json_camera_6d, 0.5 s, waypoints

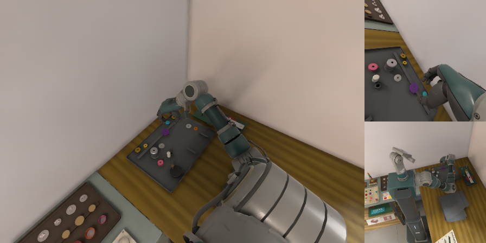R -59 -2 755, -1 60 80, -98 -14 9, 35, tips 15 22 125, 24 72 125, 6 72 125, -10 40 66, -22 39 60. Base. Head -46 48. Camera 683, 0 -67 -75
{"arm": {"position": [-0.059, -0.002, 0.755], "rotation": [-0.172, 0.790, -0.589, -0.985, -0.145, 0.094], "gripper": 0.035, "thumb": [0.015, 0.022, 0.125], "index": [0.024, 0.072, 0.125], "middle": [0.006, 0.072, 0.125], "ring": [-0.010, 0.040, 0.066], "little": [-0.022, 0.039, 0.060]}, "base": [0.000, 0.000, 0.000], "head": [-0.797, 0.838]}

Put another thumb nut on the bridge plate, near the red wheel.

{"arm": {"position": [-0.126, 0.029, 0.729], "rotation": [0.403, 0.750, -0.524, -0.913, 0.288, -0.289], "gripper": 0.035, "thumb": [0.015, 0.022, 0.125], "index": [0.024, 0.072, 0.125], "middle": [0.006, 0.072, 0.125], "ring": [-0.010, 0.040, 0.066], "little": [-0.022, 0.039, 0.060]}, "base": [0.000, 0.000, 0.000], "head": [-0.797, 0.838]}
